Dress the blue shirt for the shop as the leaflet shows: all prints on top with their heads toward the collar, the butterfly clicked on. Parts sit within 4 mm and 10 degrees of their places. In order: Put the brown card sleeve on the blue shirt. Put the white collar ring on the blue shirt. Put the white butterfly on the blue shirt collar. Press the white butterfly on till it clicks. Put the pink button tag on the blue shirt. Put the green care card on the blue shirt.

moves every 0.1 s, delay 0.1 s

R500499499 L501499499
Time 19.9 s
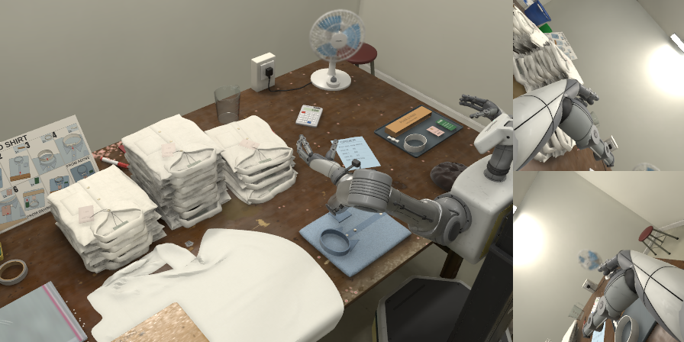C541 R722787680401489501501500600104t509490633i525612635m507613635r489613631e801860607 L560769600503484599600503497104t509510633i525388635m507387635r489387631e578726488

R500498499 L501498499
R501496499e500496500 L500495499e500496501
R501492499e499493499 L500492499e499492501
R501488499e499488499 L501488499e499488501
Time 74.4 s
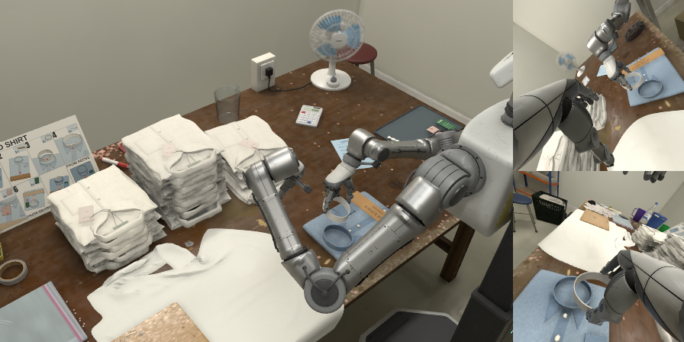C541 R576809556510598481410501456051t512510634i516607636m507548572r489545564e676778600 L528757523481597514451503413104t509510633i525388635m506387635r489387631e547760435

R504517479500494501500t500505500i501497501
R504513485500495501500t500505500
R503509490500497501500t499505500
R502504495t499505500
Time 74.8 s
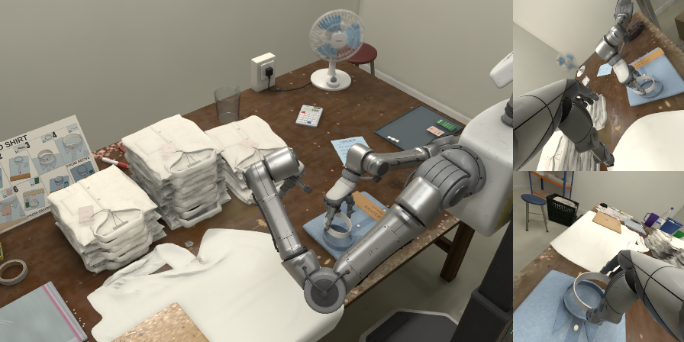C541 R577816547511598483415501448051t512511634i517608636m507548572r489545564e674780596 L528757523481597514451503413104t509510633i525388635m506387635r489387631e547760436

Rt499505500
Rt499505500
Rt499505500i499497501
Rt499505500
hold
Rt500506500
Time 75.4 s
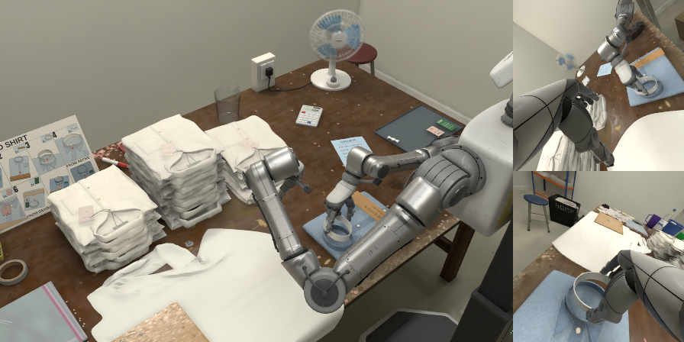C541 R577818546511598483415500447051t512510634i516607636m507548572r489545564e675780595 L528757523481597514451503413104t509510633i525388635m506387635r489387631e547760436

Rt499506500
Rt499506500
Rt499506500
R502500499t499506500
R504504498502500502500t499506500
R506508497504500503500t499506500
R506509497t499506500
R504508497t499506500
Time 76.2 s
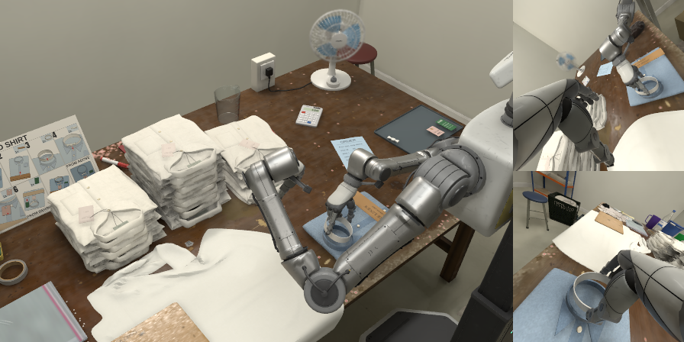C541 R578820545509599486415500447051t512510634i516607636m507548572r489545564e676782594 L528757523481597514451503413104t509510633i525388635m506387635r489387631e547760436

R503506497499500500500t499506500
R502503497497500499500t499506500
R501502500496500497500t499506500
R500503502494500496500t499506500
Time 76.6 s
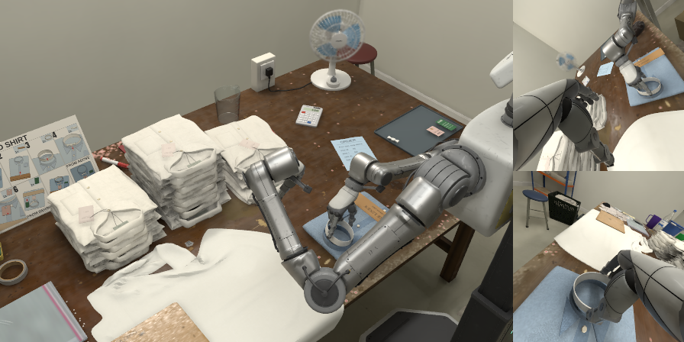C541 R579823544509598485415500447051t512510634i516607636m507548572r489545564e677783593 L528757523481597514451503413104t509510633i525388635m506387635r489387631e547760436

R499503503493500495500t499506500
R499503503493500495500t499506500i501498501
R499504503494500496500t499506500
R500505503496500497500t499505500
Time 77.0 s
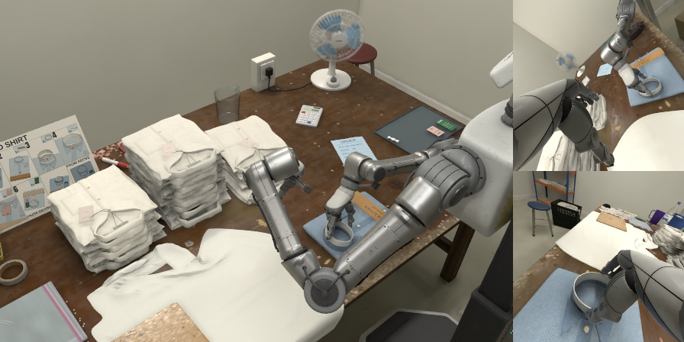C541 R578824545516596475415501447051t512510634i516607636m507548572r489545564e675781594 L528757523481597514451503413104t509510633i525388635m506387635r489387631e547760436

R500506502t499504499
R501508501499500500500t499503500
Rt500501500i500499500
R501501500t500500501i500501500
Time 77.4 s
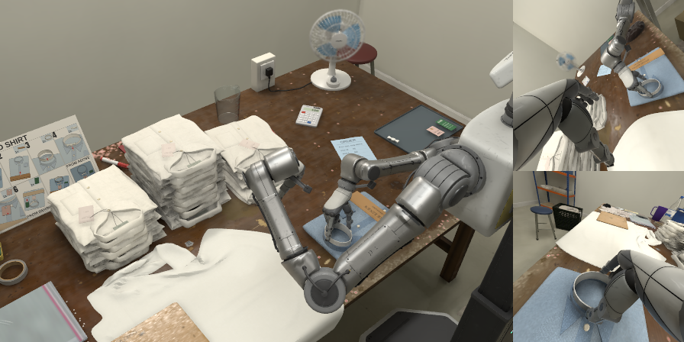C541 R578827545519594472415501447051t512511634i517608636m507548572r489545564e674781594 L528757523481597514451503413104t509510633i525388635m506387635r489387631e547760436

Rt500499500
Ri500501500
Rt500499500i500501500
Rt499497500i500501500
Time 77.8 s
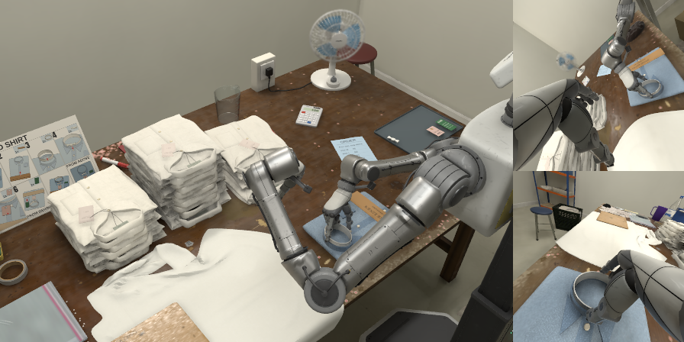C541 R578828545519594471415501447053t512510635i517610635m507548572r489545564e674781594 L528757523481597514451503413104t509510633i525388635m506387635r489387631e547760436

Rt499496500m500500501r500500501
Rt499492499i500502499m500499504r500499504
Rt498489499m500499506r500499506
Ri499500500m500500506r500499505
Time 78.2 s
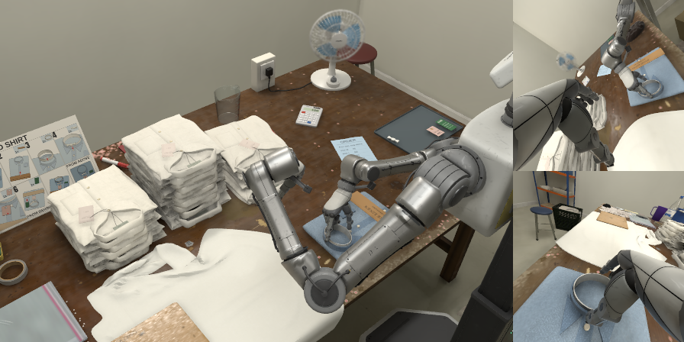C541 R578828545519594471415501447058t511505634i517611635m507547573r489544565e674781594 L528757523481597514451503413104t509510633i525388635m506387635r489387631e547760436

Rr500500503
R501497499t500498500i500498501m500500502r500500502
R501488499i500497501
R501478500i500497501
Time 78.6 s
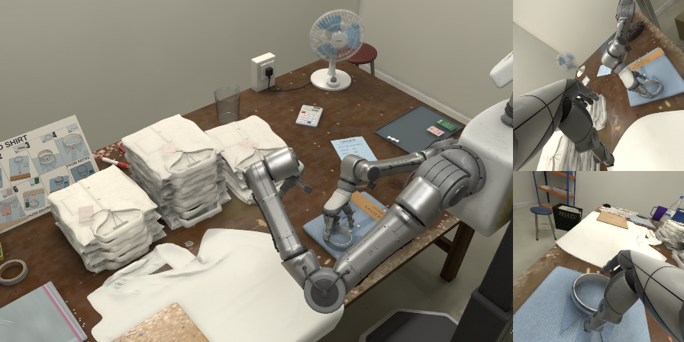C541 R578828545519594471415501447067t510496634i516611635m507547579r489544570e674781594 L528757523481597514451503413104t509510633i525388635m506387635r489387631e547760436

R502476501i500497500
R502480500
R501488500
R501495500
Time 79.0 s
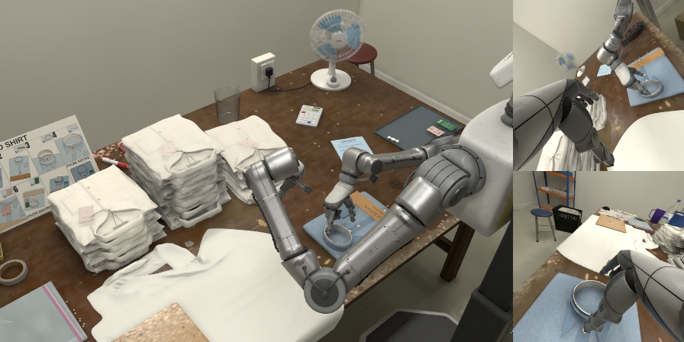C541 R578819545518594471415500447065t510496634i516606636m507547580r489544571e674779596 L528757523481597514451503413104t509510633i525388635m506387635r489387631e547760436

hold
hold
R508499511500503500500t500501500i500497500
R515500525500506500500t501505500i500493500
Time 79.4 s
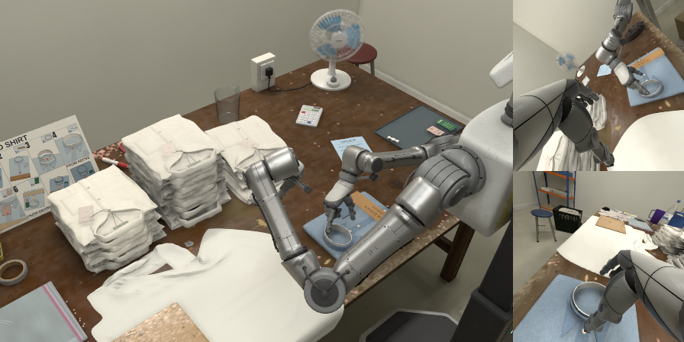C541 R578818546518594471415501447065t510496634i517606635m507547580r489544571e673779596 L528757523481597514451503413104t509510633i525388635m506387635r489387631e547760436

R522501537500509500500t501508500i499491500
R527502545500511500500t502510500i500494500
R530502552500513500500t501505500i500494500
R531503555500514500500t501504500i500495500
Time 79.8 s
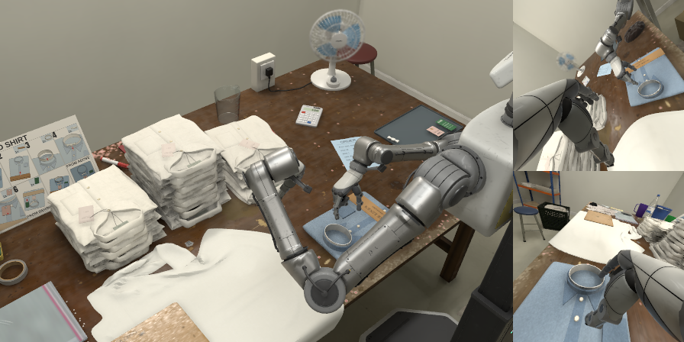C541 R587818563514594469408501460051t511505634i516597635m507547580r489544571e687780602 L528757524481597514451503413104t509510633i525388635m506387635r489387631e547760436

R532503556500514500500t500502500i500497500
R532503556500514500500t500507500i500494500m500500498r500500498e542497509
R532503557500514499500t500502500i500499500m500500501r500500501e540495507
R533503557500514499500t500502500i500497500m500500501r500500501
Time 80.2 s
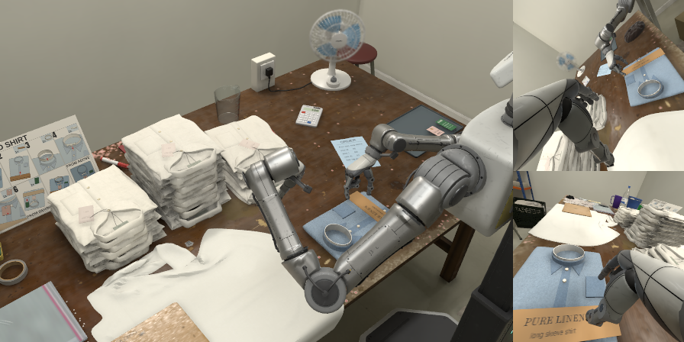C541 R600820587507594467402500481043t512510634i516590635m507547579r489544570e707780608 L528757523481597514451503413104t509510633i525388635m506387635r489387631e548760435

R533503556500514500500t500499500i500502500
R532503556500514500500
R533504556500514500500
R533504557501514500500
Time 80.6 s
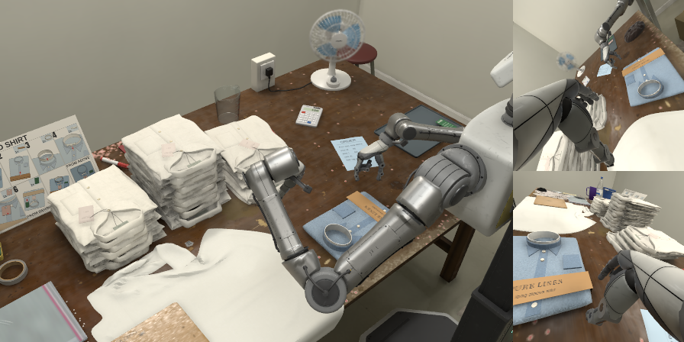C541 R614821612500594465400501502044t512510634i516592635m507547580r489544572e723776610 L528757523481597514451503413104t509510633i525388635m506387635r489387631e548760435

R532503557501514500500
R532503556500514500500
R532503555500514500500
R533503556501514500500
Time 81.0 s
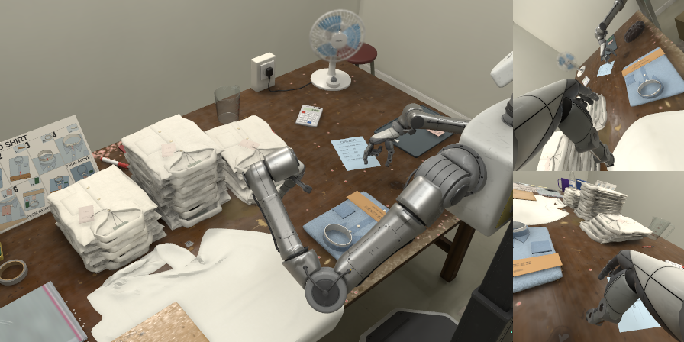C541 R627823636493594466403500523044t512510634i516592635m507547580r489544572e734771612 L528757523481597514451503413104t509510633i525388635m506387635r489387631e548760435

R533503556501514500500
R532503555500514500500
R531503555500514499500
R531502555501514499500
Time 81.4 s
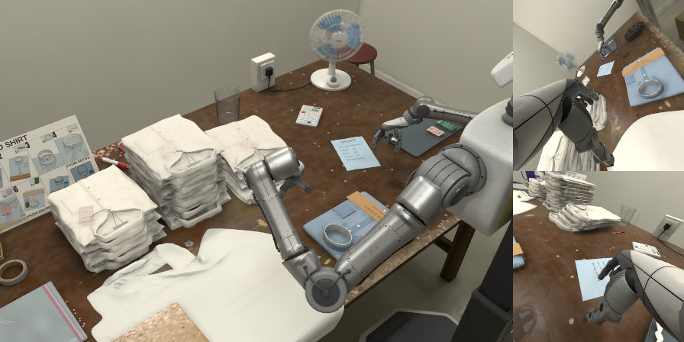C541 R640825660486594468409501542044t512510634i516592635m507547580r489544572e740767614 L528757523481597514451503413104t509510633i525388635m506387635r489387631e548760435

R529502550501513500500
R527502545501512500500
R523501540501511500500
R520501535501509500500
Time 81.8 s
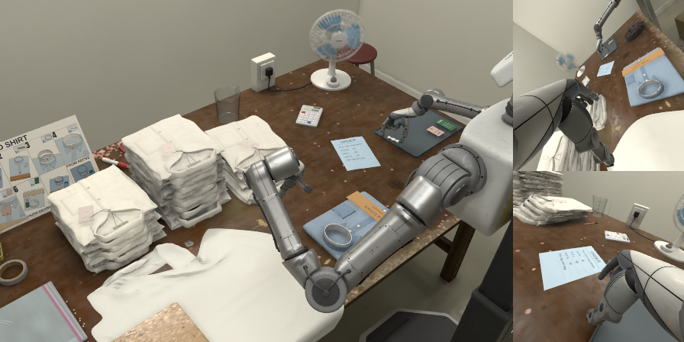C541 R652826682480594471419501559044t512510634i516592635m507547580r489544572e740763617 L528757524481597514451503413104t509510633i525388635m506387635r489387631e548760435

R517501528501508499500
R513500523501507499500
R510499517501505500500
R508499512501503500500
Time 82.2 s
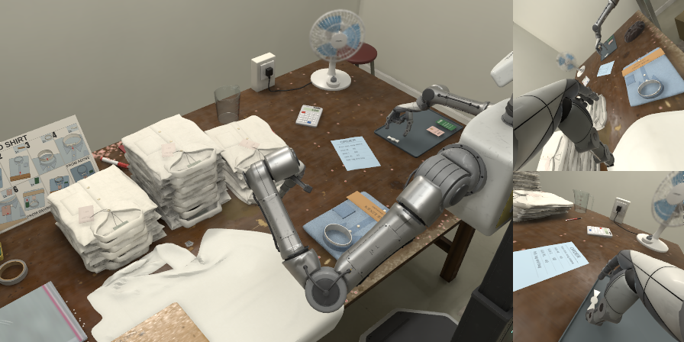C541 R658826694477594474426501567044t512510634i516592635m507547580r489544572e738761620 L528757524481597514451503413104t509510633i525388635m506387635r489387631e548760435

R504499506
hold
hold
R501499499
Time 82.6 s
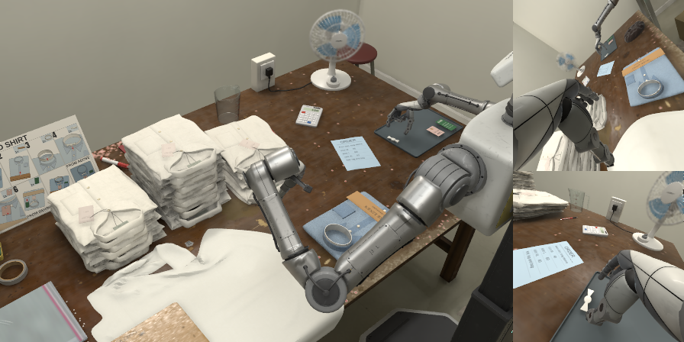C541 R660826696477594475427500568044t512510634i516592635m507547580r489544572e737760621 L528757524481597514451503413104t509510633i525388635m506387635r489387631e548760435

hold
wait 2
R498508496500501500500
R496517494500502500500
R496520493500502500500
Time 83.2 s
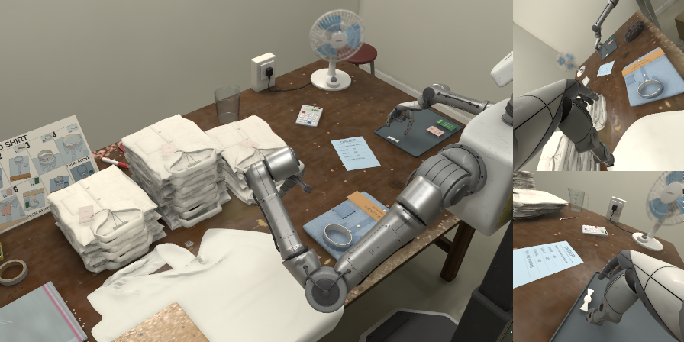C541 R659828696477594475427500569044t512510634i516592635m507547580r489544572e737761620 L528757524481597514451503413104t509510633i525388635m506387635r489387631e548760435

R496518494
R498516496
R500514498
R500507499
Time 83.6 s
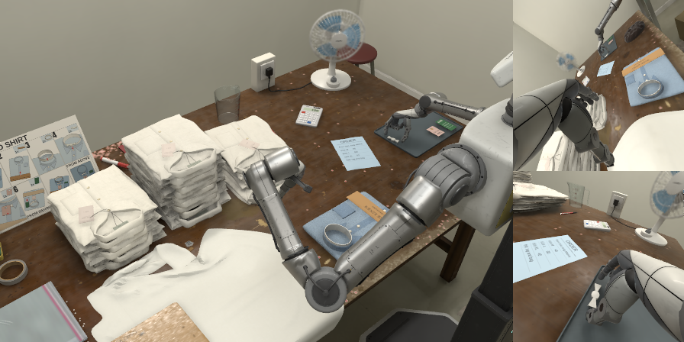C541 R658836694476594475429501570044t512510634i516592635m507547580r489544572e734765618 L528757524481597514451503413104t509510633i525388635m506387635r489387631e548760435

R501502499
hold
Ri500498500
Rt500503500i500494500
hold
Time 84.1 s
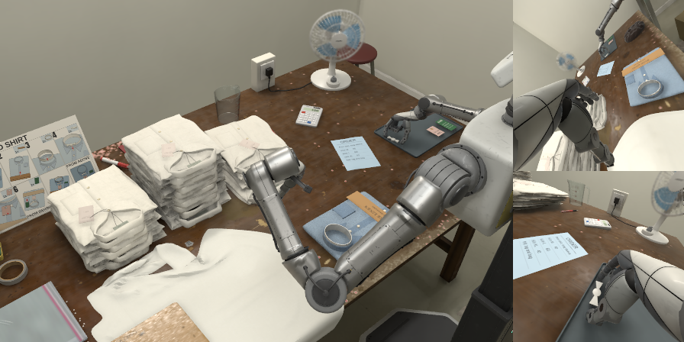C541 R658838694477594475429501570044t512510634i516592635m507547580r489544572e732765618 L528757523481597514451503413104t509510633i525388635m506387635r489387631e548760435

Ri500495500
Rt501503500i500495500
Ri500495500
Ri500495500
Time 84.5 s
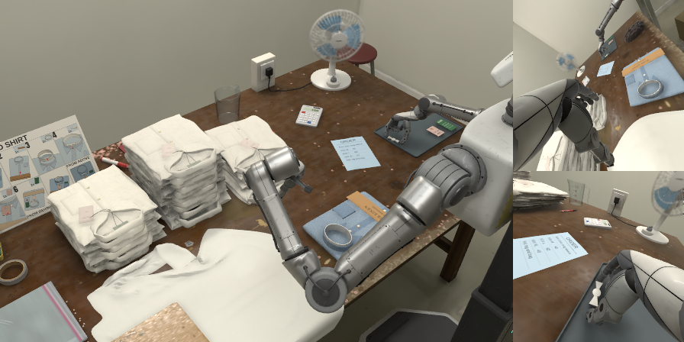C541 R658838694477594475429501570039t512510634i516584635m507547580r489544572e732765618 L528757523481597514451503413104t509510633i525388635m506387635r489387631e548760435

Rt501504500i500495500
Ri500495500
Rt501504500i500496500
Rt501505500i500495500
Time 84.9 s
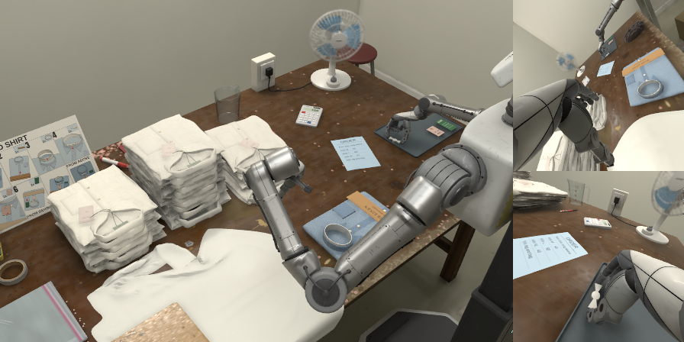C541 R658838694477594475429501570035t512511634i516578635m507547580r489544572e732765618 L528757523481597514451503413104t509510633i525388635m506387635r489387631e548760435

Rt500503500i500498499r500500499
R500499499m500500498r500500498
R500494499t500503500m500500497r500500497
R501488499t500504500i500497500
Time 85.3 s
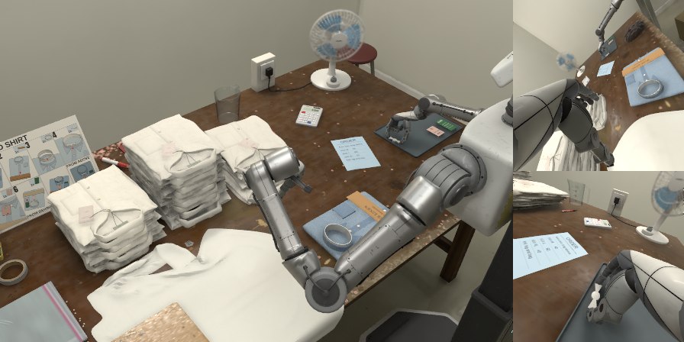C541 R658838694477594475429501570035t512512634i516577635m507547579r489544570e733765618 L528757524481597514451503413104t509510633i525388635m506387635r489387631e548760435

R501483500m500500498r500500498
R501481499
R501482499
R501486499
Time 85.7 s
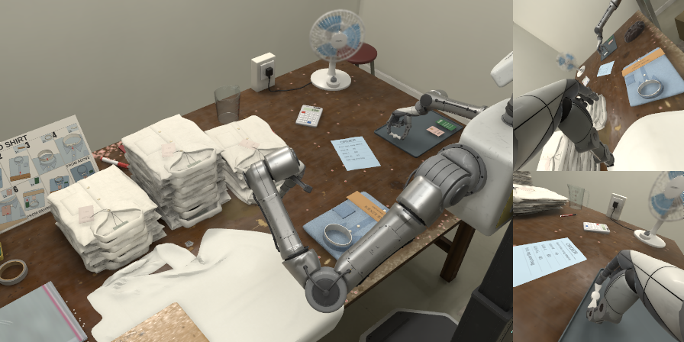C541 R658831694476594476429500570034t512512634i516577635m507547576r490544568e736764619 L528757523481597514451503413104t509510633i525388635m506387635r489387631e548760435

R500491499
hold
hold
hold
R497488493500501500500
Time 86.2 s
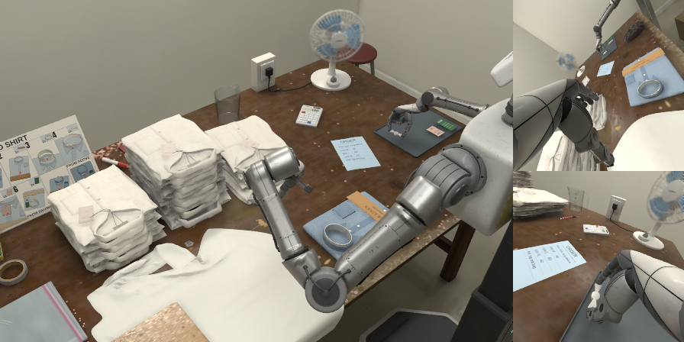C541 R658828694476594475429501570034t512512634i516577635m507547576r490544568e738763619 L528757524481597514451503413104t509510633i525388635m506387635r489387631e548760435

R493476485
R490467475500502500500
R486465466500502500500
R480465458500502500500
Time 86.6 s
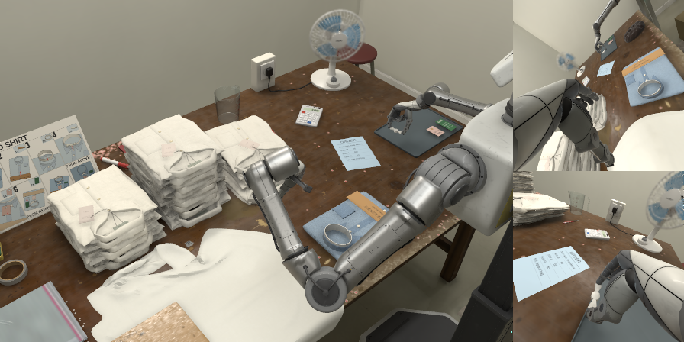C541 R655820688476594476430501572034t512512634i516577635m507547576r490544568e743762617 L528757524481597514451503413104t509510633i525388635m506387635r489387631e548760435

R476468452499502500500
R474473447499502501500
R474477445499502501500
R474481444499502500500
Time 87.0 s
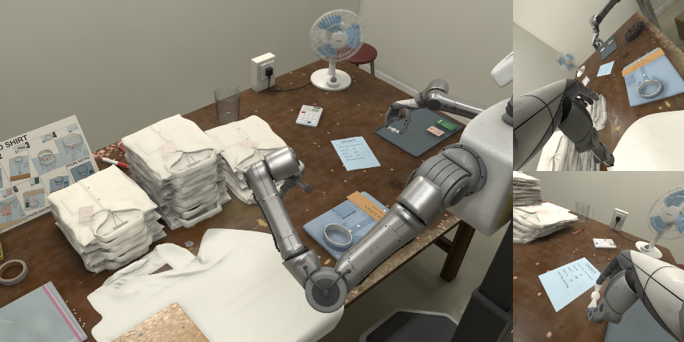C541 R645806669475594477433500574034t512512634i516577635m507547576r490544568e748765611 L528757524481597514451503413104t509510633i525388635m506387635r489387631e548760435

R473485442499502500500
R472488442500502500500
R472491441500502500500
R472493441499502500500
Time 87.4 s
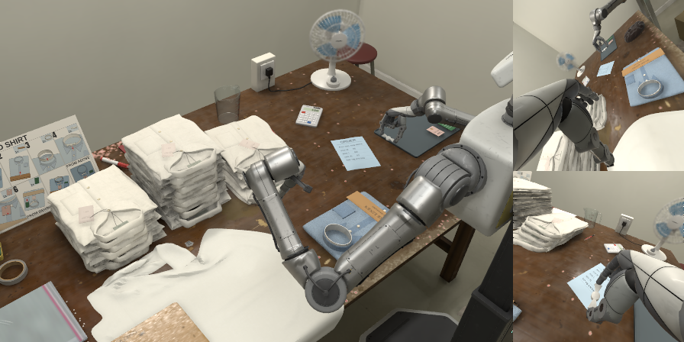C541 R634799645474594479436500577034t512512634i516577635m507547576r490544568e744774605 L528757523481597514451503413104t509510633i525388635m506387635r489387631e548760435

R472496441499502500500t499503500
R472499442499502500500
R472501442500502500500t499503500
R472503442500502500500t499503500
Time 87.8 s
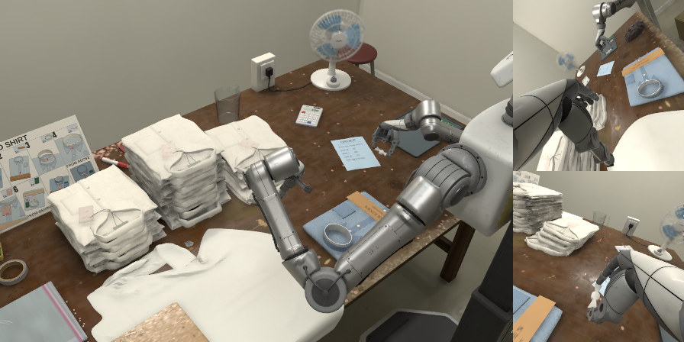C541 R621797620473594479439500579034t512512634i516577635m507547576r490544568e731785596 L528757523481597514451503413104t509510633i525388635m506387635r489387631e548760435

R473506442499502500500t499503500
R473510442499503500500t499503500
R474513443500503500500t499503500e468515468
R474516445500502500500t499503500
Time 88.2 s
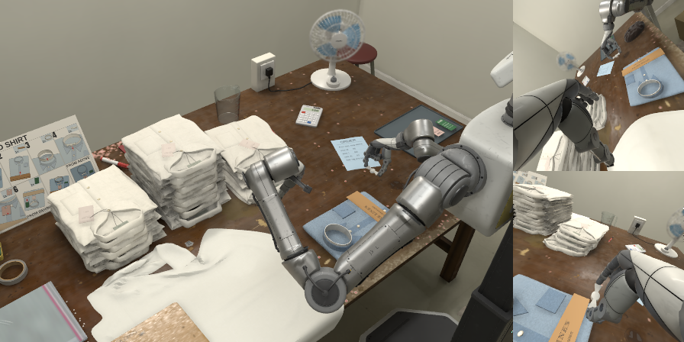C541 R610799598473594480442500581034t512512634i516577635m507547576r490544568e716794582 L528757523481597514451503413104t509510633i525388635m506387635r489387631e548760435

R475519448t499504500e475507477
R478521452499501500500t499504500e479503487
R482523458500502500500t499503500e483503485
R485524466500502500500t499503500e488504480
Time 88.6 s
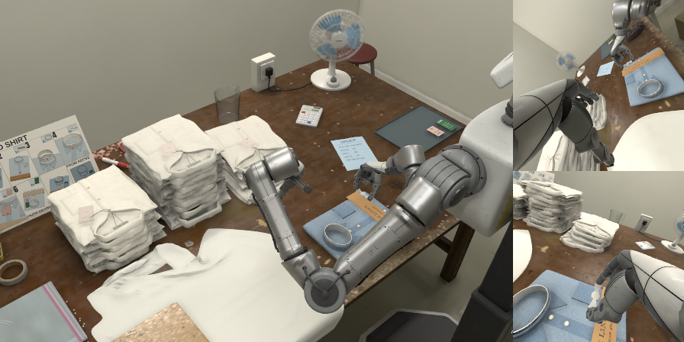C541 R598808573472594481445501583034t512512634i516577635m507547576r490544568e706798572 L528757523481597514451503413104t509510633i525388635m506387635r489387631e547760436

R488524471t499503500e491503480
R491523478499501501500t499503500e495503484
R494521484t499503500e497502488
R496515490500501500500t499503500e497501492
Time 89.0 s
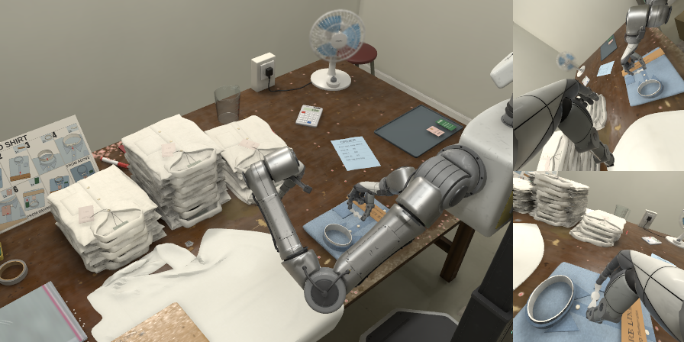C541 R592819560472594482447501585034t512512634i516577635m507547576r490544568e702799564 L528757523481597514451503413104t509510633i525388635m506387635r489387631e547760436

R498511493t499503500e498500495
R500506496t499503500
Rt499503500
Rt499504500
